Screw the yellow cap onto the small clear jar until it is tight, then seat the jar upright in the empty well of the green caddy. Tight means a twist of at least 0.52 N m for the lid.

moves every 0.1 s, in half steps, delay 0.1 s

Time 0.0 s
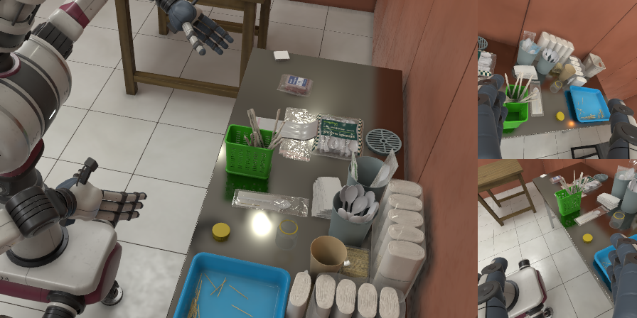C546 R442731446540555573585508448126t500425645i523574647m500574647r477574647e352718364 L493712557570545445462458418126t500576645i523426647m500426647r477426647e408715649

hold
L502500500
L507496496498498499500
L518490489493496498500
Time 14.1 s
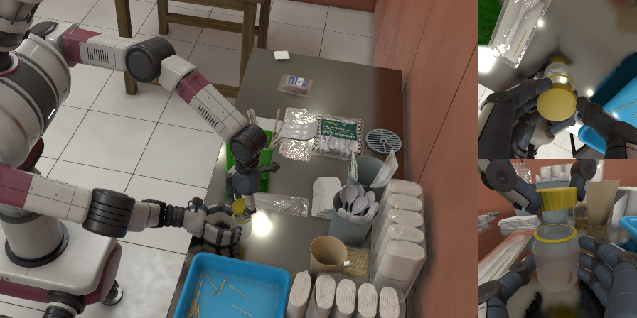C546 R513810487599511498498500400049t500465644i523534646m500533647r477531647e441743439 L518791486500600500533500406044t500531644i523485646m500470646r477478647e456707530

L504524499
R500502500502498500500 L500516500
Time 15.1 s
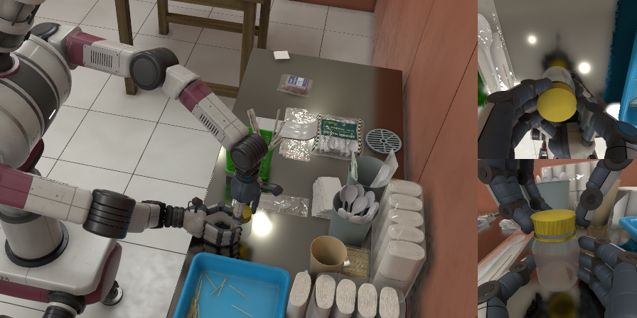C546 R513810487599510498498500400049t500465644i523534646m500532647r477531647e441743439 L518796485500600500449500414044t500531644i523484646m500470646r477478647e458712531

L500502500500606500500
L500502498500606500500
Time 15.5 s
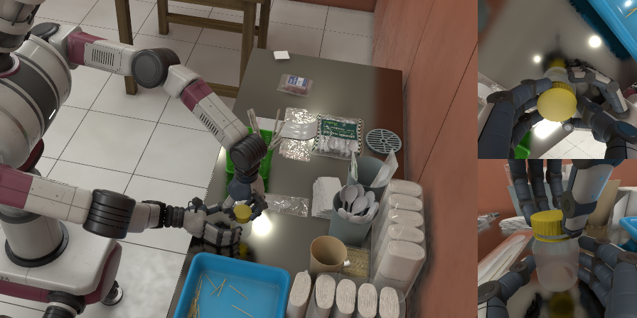C546 R513810487599510498498500400049t500465644i523534646m500532647r477531647e441743439 L518796485500600500403500474044t500531644i523484646m500470646r477478647e459713533

L498502500500606500500
L500502502500604500500
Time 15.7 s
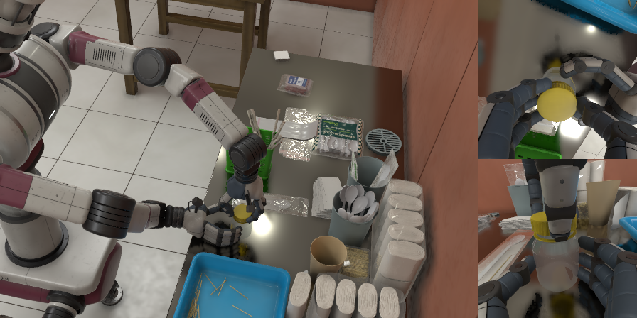C546 R513810487599510498498500400049t500465644i523534646m500532647r477531647e441743439 L517796485500600500401500513044t500531644i523484646m500470646r477478647e460713535

L500502500500604500500
L500502502500606500500
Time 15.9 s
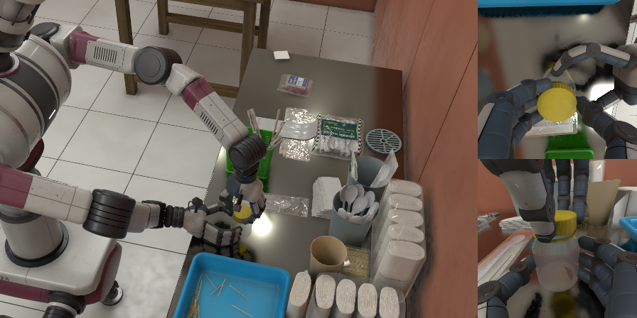C546 R513810487599510498498500400049t500465644i523534646m500532647r477531647e441743439 L517796485500600500412500548044t500531644i523484646m500470646r477478647e460714535

L500502502500606500500
L500502502500606500500
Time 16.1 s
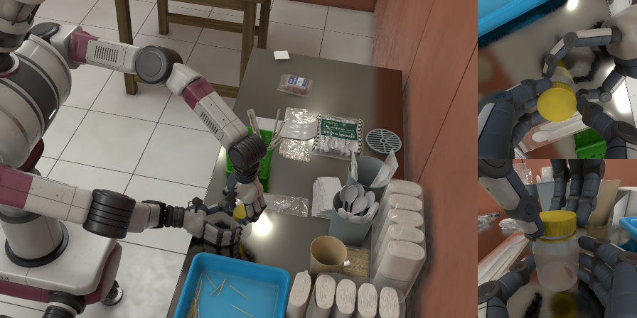C546 R513810487599510498498500400049t500465644i523534646m500532647r477531647e441743439 L517796486500600500437500578044t500531644i523484646m500470646r477478647e461714536

L500502502500606500500e508510515
L500502502498606500500
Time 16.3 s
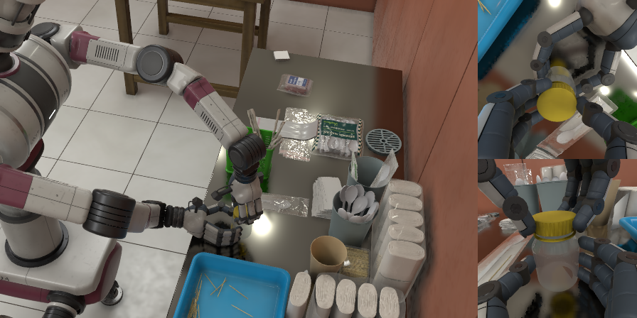C546 R513810487599510498498500400049t500465644i523534646m500532647r477531647e441743439 L517796486500600501471499596044t500531644i523484646m500469646r477478647e461715537

L502502501498604500500
L502502501500604500500
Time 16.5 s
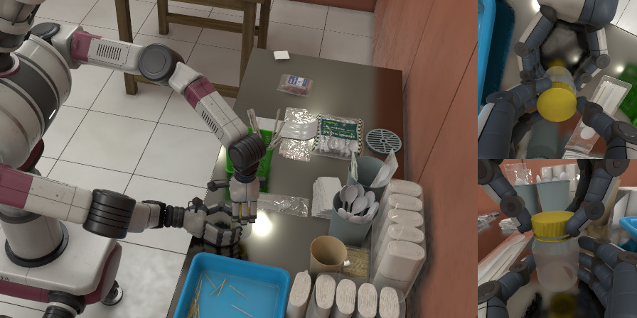C546 R513810487599510498498500400049t500465644i523534646m500532647r477531647e441743439 L517796486500600500509500600044t500531644i523484646m500469646r477478647e462715539

L502502501500606500500
L502502501498606500500
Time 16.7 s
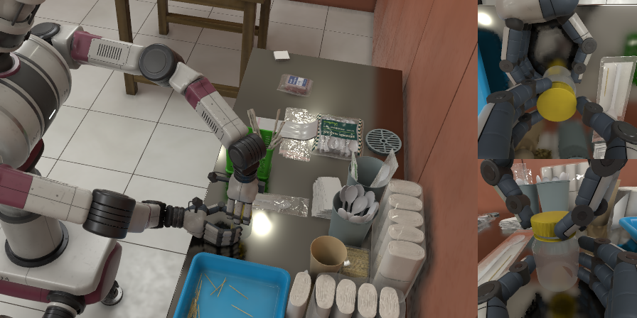C546 R513810487599510498498500400049t500465644i523534646m500532647r477531647e441743439 L517796486500600501546500589044t500531644i523484646m500469646r477478647e462716539

L502502501498604500500
L502502500500594500500
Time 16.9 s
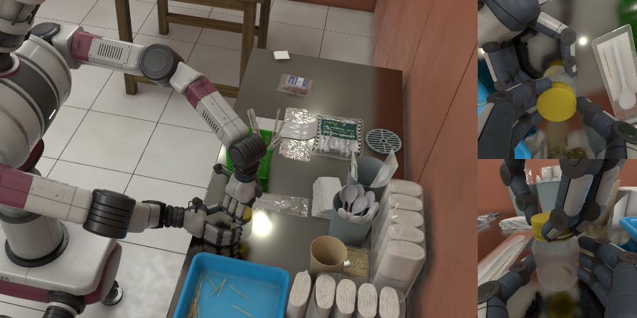C546 R513810487599510498498500400049t500465645i523534646m500532647r477531647e441743439 L517796486500600500576500565044t500531644i523484646m500469646r477478647e462716540

R498502500500500500500 L502502500500582500500
L502502500500566500500
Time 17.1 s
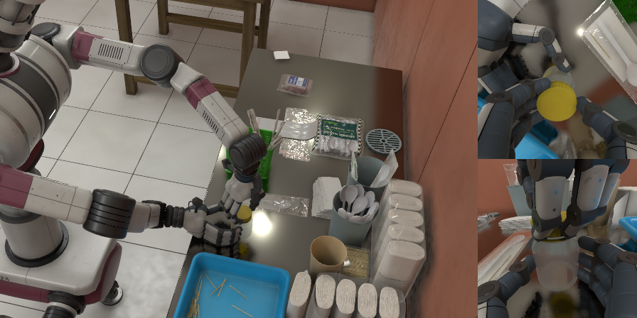C546 R513810487599510498498499400049t500465645i523534646m500532646r477530647e441744439 L517796486500600500592500540044t500531644i523483646m500469646r477479647e462717540

L502502501500550500500e504510507
R504500499t500519496m500483496 L498502499498528500500
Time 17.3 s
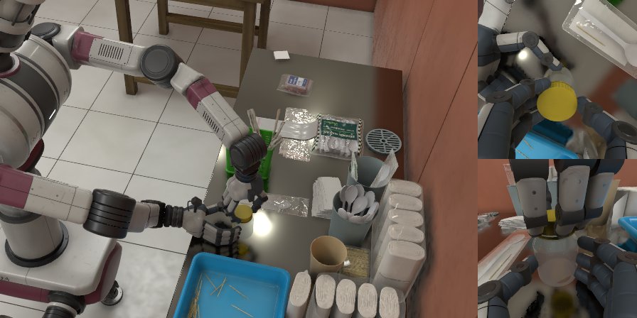C546 R513811487599510498498499400043t500468644i523533646m500529646r477527646e441744439 L518796486501600501597499522044t500531644i523483646m500470646r477479647e463718540

Rt500513498i500501501m500486497r500488497
Rt500509499i500504501m500489498r500490498
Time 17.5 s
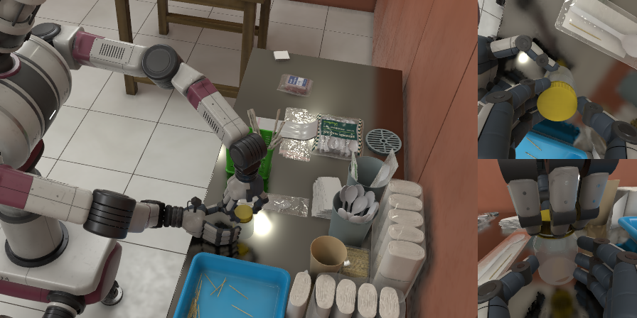C546 R513811487599510498498499400043t500468645i523533646m500529646r477527646e442744439 L518796486501600500598499518044t500531644i523483646m500470646r477479647e463718541

Rt500505500i500506501m500491499r500493499
Rt500504499i500506500m500493499r500496499
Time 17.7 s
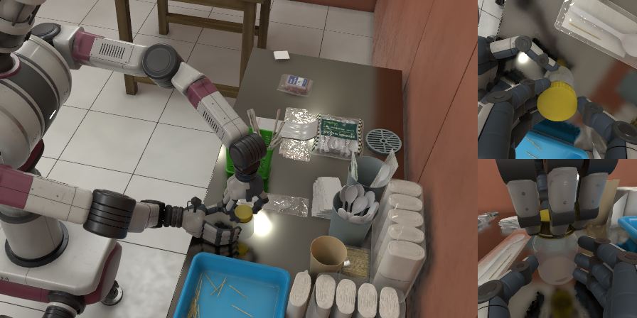C546 R513811487599510498498499400044t500467645i523536647m500528646r477526646e441744439 L518796486501600500598499518044t500531644i523483646m500470646r477479647e463718541

Rt500503500i500501500m500497500r500498500
Rt500501500i500497500m500501500r500501500
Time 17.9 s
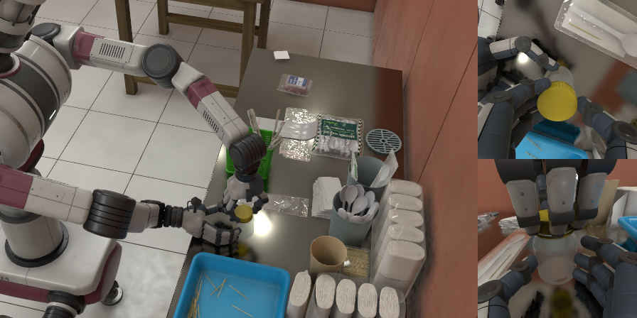C546 R513811487599510498498499400044t500466645i523539647m500528646r477526646e441744439 L518796487501600500598499518044t500531644i523483646m500470646r477479647e463718541

Rt500499500i500497500m500502500r500502500
Rt500498500i500500499m500503500r500503500
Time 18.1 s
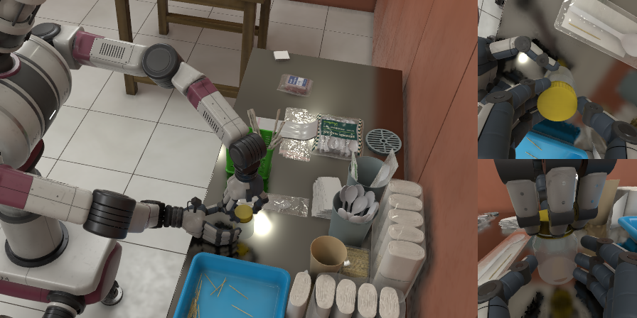C546 R513811487599510498498500400046t500466645i523536647m500530646r477527646e441744439 L518796487501600500598499518044t500531644i523483646m500470646r477479647e463718541

Rt500496500i500503500m500503500r500504500
Rt500492499i500508500m500509500r500512500
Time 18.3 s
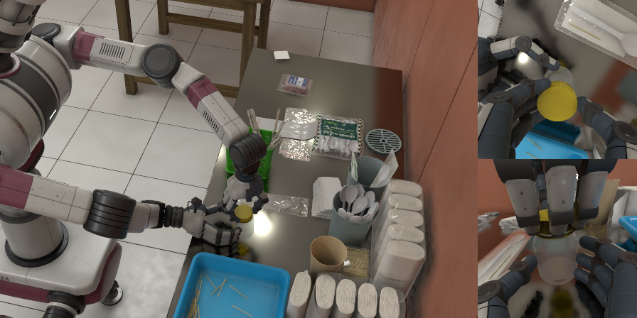C546 R513811487599510498498500400050t500464645i523537647m500532646r477529646e441744439 L518796486501600500598499518044t500531644i523483646m500470646r477479647e463718541

Rt500492499i500505500m500510500r500513500
Rt500495500i500502500m500510500r500513500 L498502500500500502500
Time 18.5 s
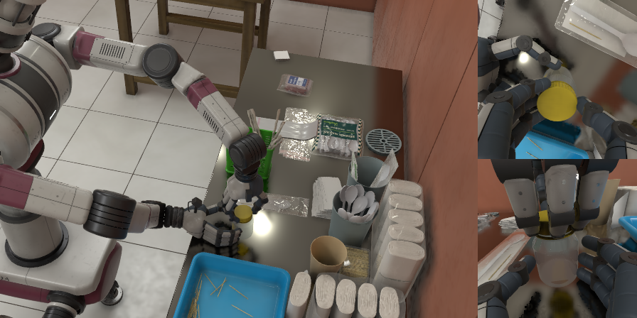C546 R513811487599510498498500400060t500460645i523541647m500537646r477537646e441744439 L518796486501600500598499518044t500531644i523483646m500470646r477479647e463718541

Ri500499500m500504500r500505500
Rm500500501r500500501
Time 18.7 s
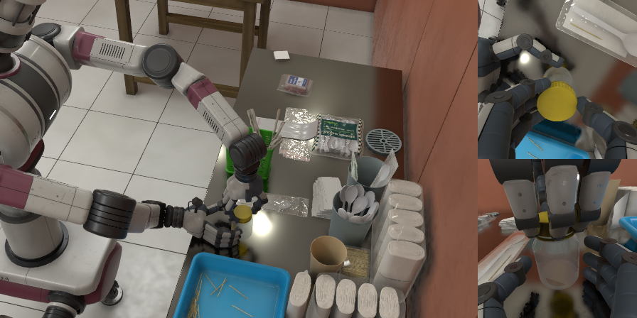C546 R513810487599510498498500400066t500458645i523541647m500542646r477542646e441744439 L518796486500600500598500518044t500531644i523483646m500470646r477479647e463718541

hold
Rm500499500
Rr500499500
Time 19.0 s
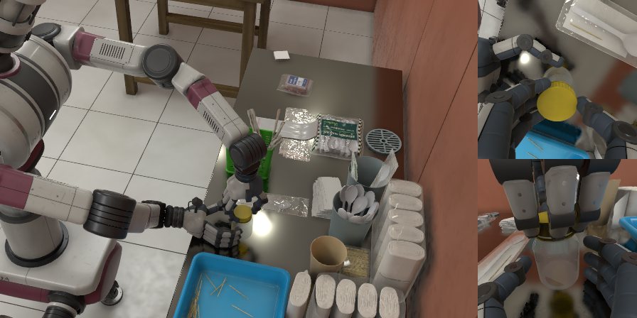C546 R513810487599510498498500400065t500458645i523541647m500541646r477540647e441744439 L518796486500600500598500518044t500531644i523483646m500470646r477479647e463718541

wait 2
R506500500
R512500499
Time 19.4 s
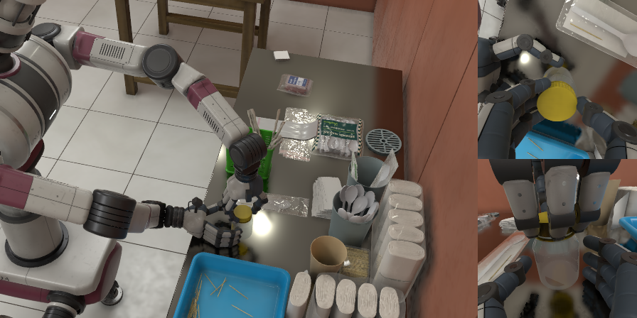C546 R514810487599510498498500400065t500458645i523541647m500541646r477540647e441744439 L518796486500600500598500518044t500531644i523483646m500470646r477479647e463718541

R514500499
R512500499
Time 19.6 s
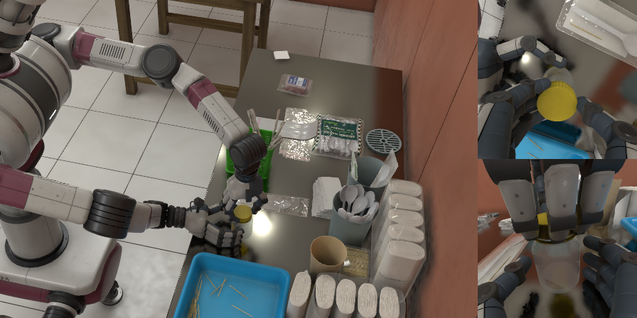C546 R515810487599510498498500400065t500458645i523541647m500541646r477540647e442744439 L518796486500600500598500518044t500531644i523483646m500470646r477479647e463718541

hold
hold
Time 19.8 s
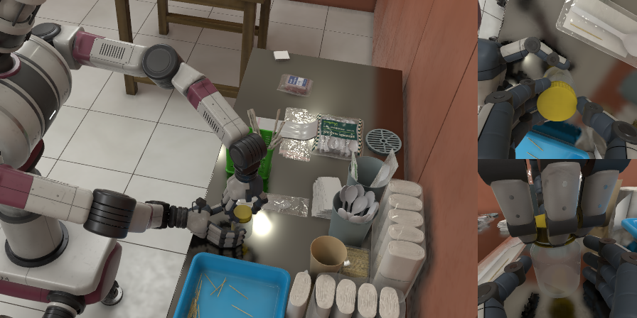C546 R516810487599510498498500400065t500458645i523541647m500541646r477540647e442744439 L518796486500600500598500518044t500531644i523483646m500470646r477479647e463718541

hold
Rt500505500i500495500m500495500r500495500
hold
Ri500495500m500495500r500495500
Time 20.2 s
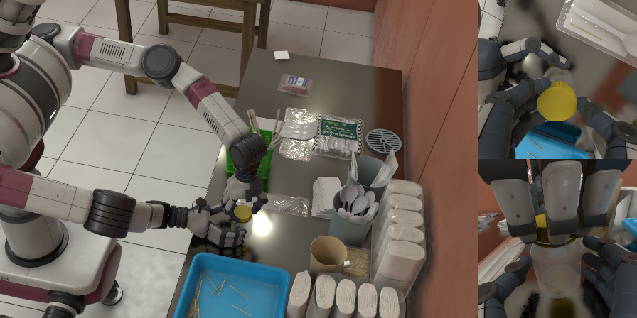C546 R516810487599510498498500400060t500460645i523538647m500538646r477538647e442744439 L518796486500600500598500518044t500531644i523483646m500470646r477479647e463718541

Rt500505500i500495500m500495500r500495500
Rt500501500i500495500m500495500r500495500
Ri500495500m500499500r500499500
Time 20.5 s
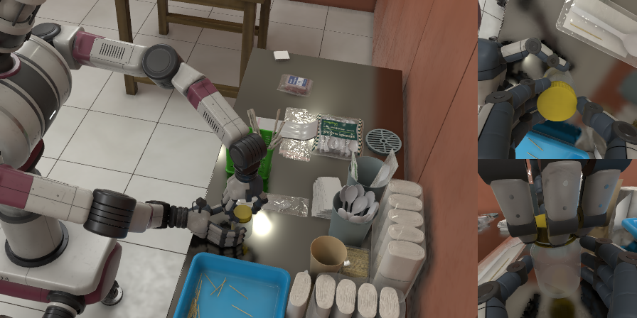C546 R516810487599510498498500400056t500461645i523535647m500535647r477535647e442744439 L518796486500600500598500518044t500531644i523483646m500470646r477479647e463718541

Rt500509498i500496499m500497499r500496499
Rt500519496i500492498m500492499r500492498
Rt500527493i500488497m500488498r500488497
Rm500488498r500488498
Ri500487498m500487498r500487498
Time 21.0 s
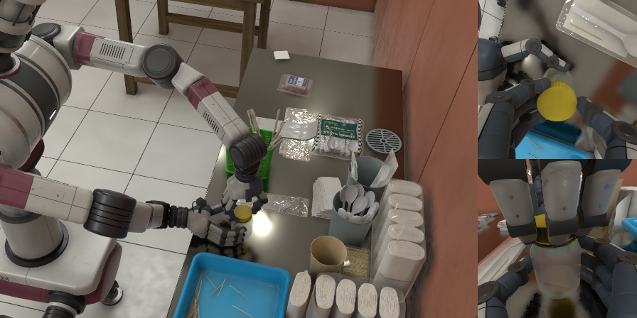C546 R516810487599510498498500400053t500464645i523534647m500534646r477534646e442744439 L518796486500600500598500518044t500531644i523483646m500470646r477479647e463718541

Rr500486498
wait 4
L502502500500530500500
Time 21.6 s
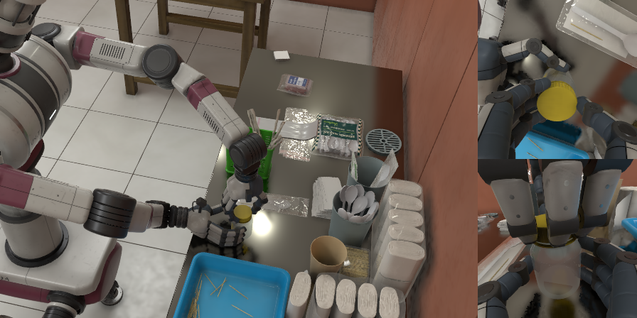C546 R516810487599510498498500400053t500464645i523534647m500534646r477534647e442744439 L518796486500600500598500518044t500531644i523483646m500470646r477479647e463718541

L502502500500558500500
L502502500500562500500i500510497
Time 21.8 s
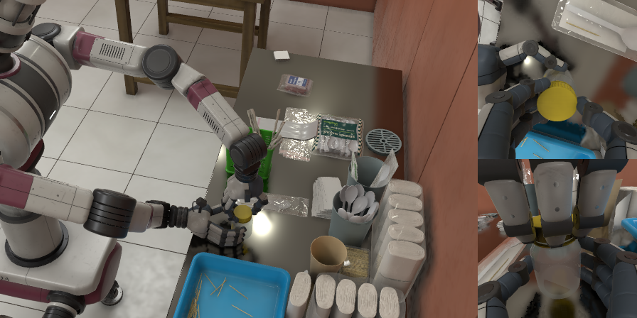C546 R516810487599510497497500400053t500463645i523534647m500534646r477534646e442744440 L518796486500600500600500499044t500531644i523482647m500470646r477480646e463719541

L502502501500552500500
R500502500 L500500502500532500500
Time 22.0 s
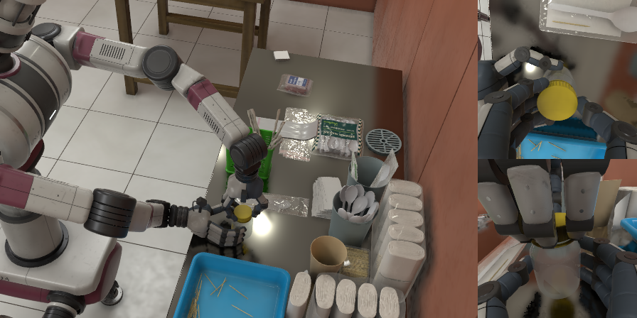C546 R516810487599510497497500400053t500463645i523533647m500534646r477533646e442744440 L518796486500600500598500481044t500531644i523481647m500470646r477482646e463719541

Li500513496r500512496
hold
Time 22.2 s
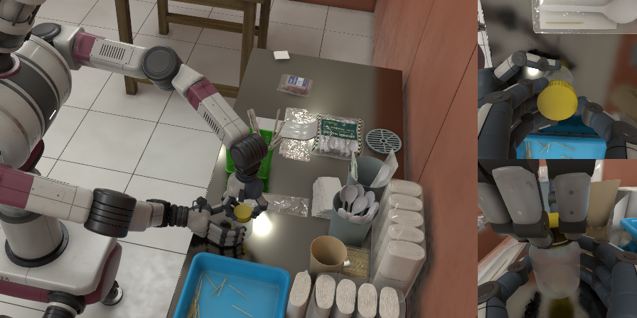C546 R516810487599510496496499400053t500462645i523533647m500533646r477533646e442744440 L518796486500600500597500476044t500531644i523480647m500470646r477482646e463719541

hold
L502502500500516500500
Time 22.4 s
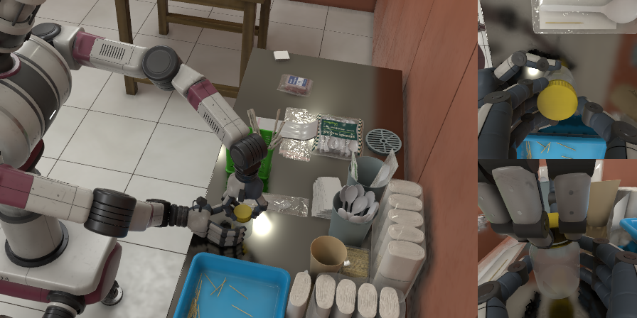C546 R516810487599510496496499400053t500462645i523533647m500533646r477533646e442744440 L518796486500600500597500477044t500531644i523480647m500470646r477482646e463719541

L502502501500526500500
Ri500489498r500488499 L502500501500522498500
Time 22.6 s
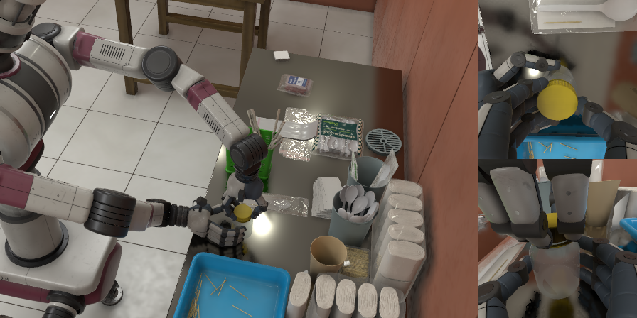C546 R516810487599510496496499400053t500462645i523532647m500533646r477533646e442744440 L518796486499600500595501469044t500531644i523480647m500470646r477483646e463719540

hold
Li500515495r500510496
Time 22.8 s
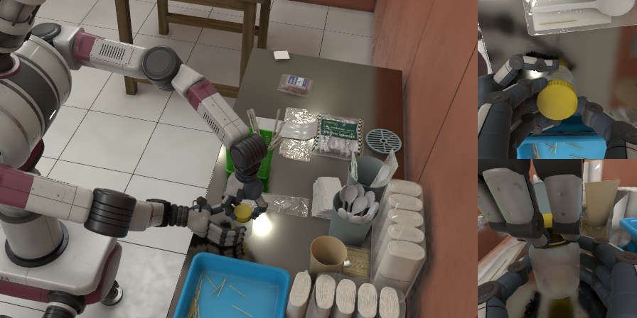C546 R516810487599510496496499400053t500462645i523532646m500533646r477533646e442744440 L518796486500600500594500467044t500531644i523479647m500470646r477483646e463719541

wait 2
Rt500514497i500495499m500494499r500494499 L502502501t500489498i500508498m500507499r500505499
Rt500499500i500499500m500499500r500499500 Lt500499500i500501500m500501500r500500501
Rt500499500i500502500m500501500r500501500 Lt500501500i500499500m500498500r500498500
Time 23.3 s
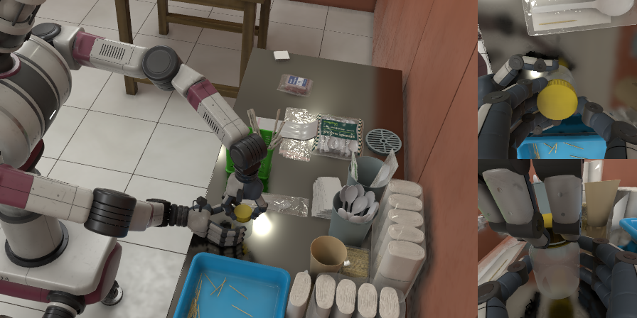C546 R516810487599510496496499400054t500462645i523532646m500533646r477533646e442744440 L518796486500600500594500467045t500532645i523479647m500469646r477483646e463719541

Rt500498500i500503500m500503500r500503500 Lt500502500i500497500m500497500r500497500
Rt500498500i500504500m500504500r500504500 Lt500503500i500496500m500496500r500496500
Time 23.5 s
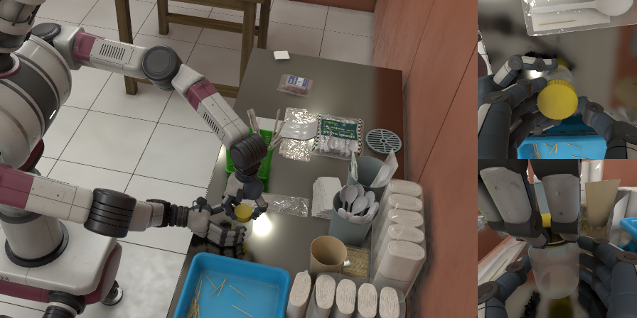C546 R516811487599510497497500400057t500459645i523533646m500534646r477534646e442744440 L518796486500600500594500466047t500533645i523478647m500468646r477482646e463719541

Rt500496499i500507500m500506500r500507500 Lt500508500i500488500m500492500r500487500
Lt500509500i500484499m500494500r500484500
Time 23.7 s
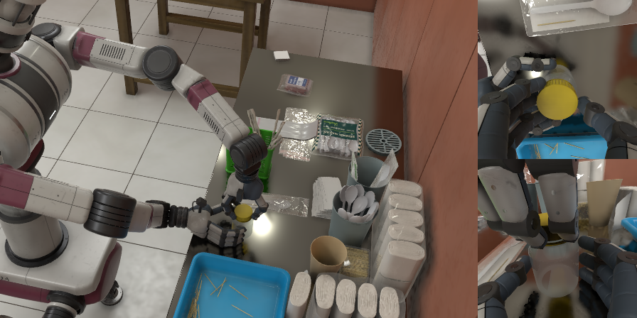C546 R516811487599510498498500400060t500458645i523535646m500536646r477536646e442744439 L518797486500600500594500465051t500535645i523476647m500466646r477480646e463719541

Rm500504501 Lt500506500m500498500r500483500
Rt500501500 Lt500501500i500494499m500501500r500491500
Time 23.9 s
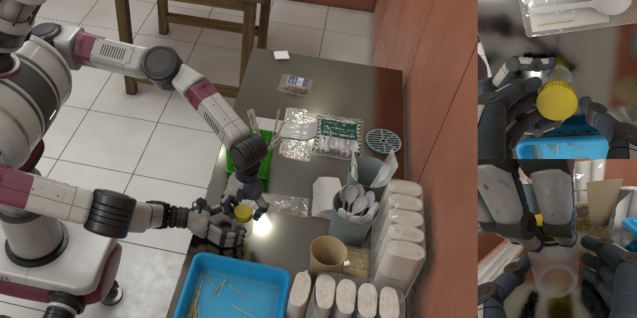C546 R516811487599510498498500400065t500456645i523540647m500539646r477540646e442744439 L518797486500600500594500465060t500540645i523466647m500462646r477470646e463719541

Lt500498500
R492498500t500494500i500509500m500508500r500508500 Lt500497500i500501500
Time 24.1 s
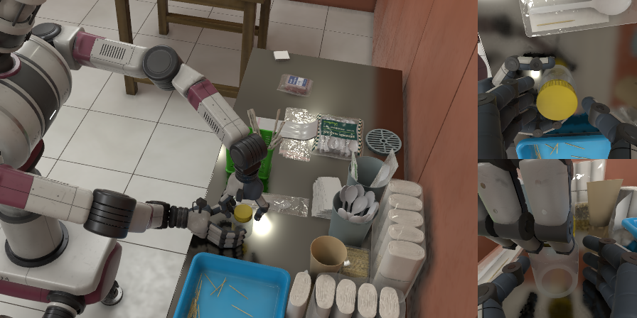C546 R516811487599510498498500400067t500456645i523540646m500541646r477541646e442744439 L518797486500600500594500465060t500541645i523462646m500462647r477464646e463719541

R478498502t500493500
R459496502
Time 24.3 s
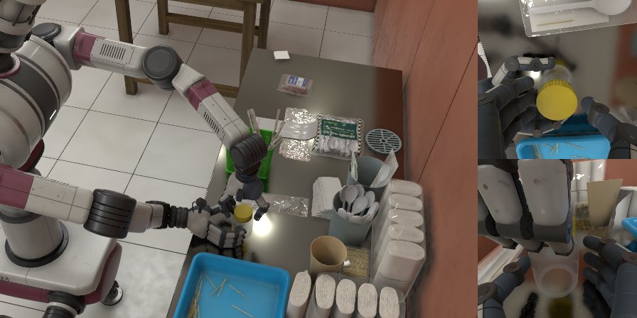C546 R515810487599510498498500400071t500455645i523544647m500544647r477544646e442743439 L518797486500600500594500465059t500539645i523463646m500463647r477464646e463719541

R442494500i500503500
R438494499
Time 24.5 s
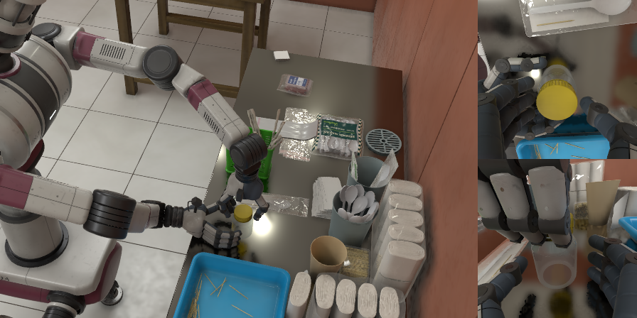C546 R510810487599510498498500400079t500451645i523548647m500548646r477548646e442743437 L518797486500600500594500465058t500539645i523463646m500463647r477464646e463719541

R447496501
R463498501
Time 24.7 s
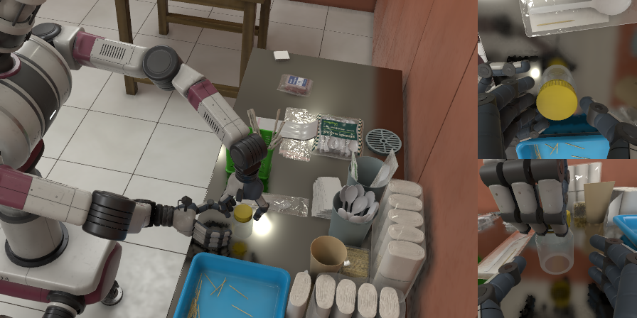C546 R503809487599511498498500400081t500450645i523549647m500548646r477548646e441742436 L518797486500600500594500465058t500538645i523463646m500463647r477464646e463719541

hold
R496500501
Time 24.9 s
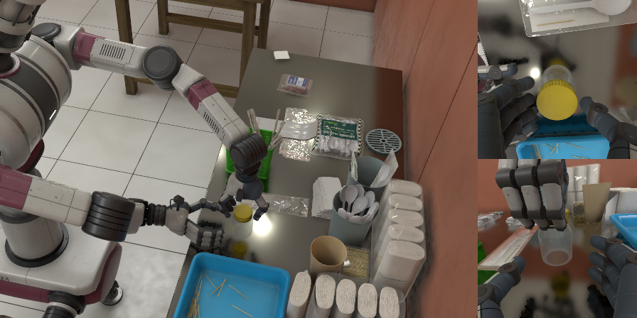C546 R500809487599510498498500400081t500450645i523549647m500548646r477548646e441743436 L518797486500600500594500465058t500538645i523463646m500463647r477464646e463719541

hold
R500500500
hold
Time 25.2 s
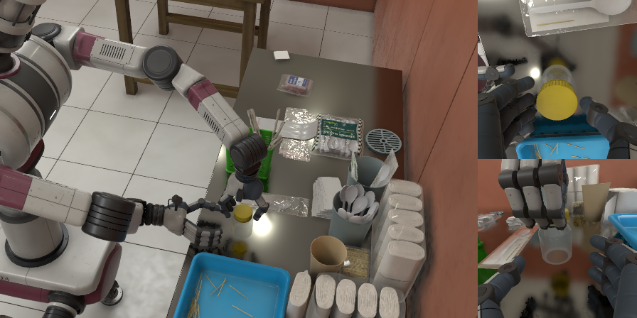C546 R500809487599510498498500400081t500450645i523549647m500549646r477548646e441743436 L518797486500600500594500465058t500538645i523463646m500463647r477464646e463719541

Lt500505502i500490502m500495502r500490502
Lt500515504i500471501m500483503r500471501
Lt500530502i500452494m500475502r500454495
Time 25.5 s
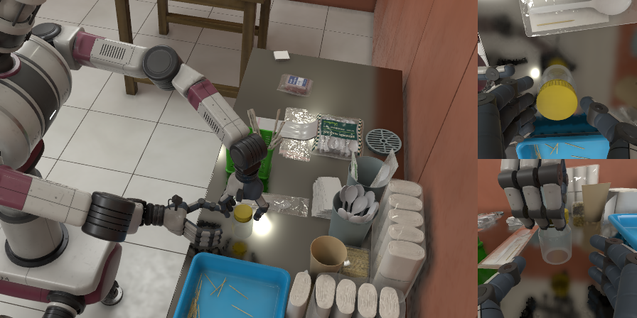C546 R500809487599510498498500400081t500450645i523549647m500549646r477548646e441743436 L518797486500600500594500465067t500543646i523454648m500458648r477454648e463719541

Lt500530500i500454489m500469499r500451487
Lt500526497i500466486m500477497r500460482
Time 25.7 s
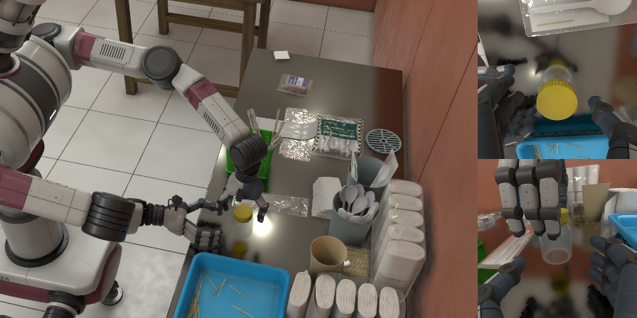C546 R500809487599510498498500400081t500450645i523549647m500549646r477548646e441743436 L518797486500600500594500465104t500561648i523421644m500440650r477422644e463719541

Lt500514497r500479488
Lt500507497i500487490r500487491
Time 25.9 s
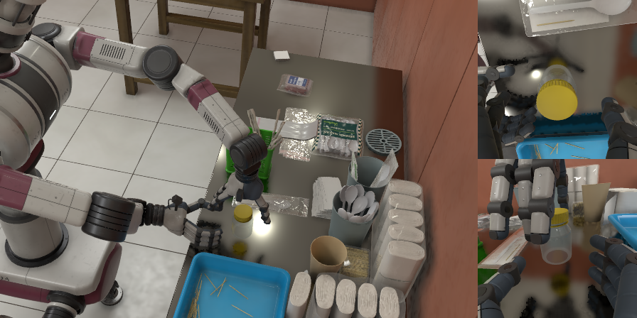C546 R500809487599510498498500400081t500450645i523549647m500549646r477548646e441743436 L518797486500600500594500465126t500573646i523407637m500428647r477403634e463719541

Li500491492
R500496498 L500500500500498500500t500498499m500503500
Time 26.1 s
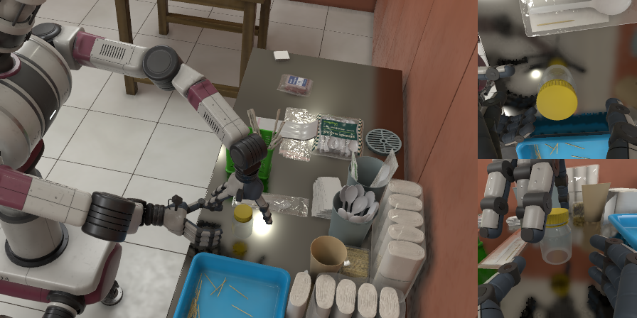C546 R500809487599510498498500400081t500450645i523549647m500549646r477548646e441743436 L518797486500600500594500465126t500574645i523401632m500427647r477398630e463719541

R496484491501498504500 L500500500500492502500t500489500m500511500
R491466480501496510500 L500498500502484501500t500488500i500498499m500511500
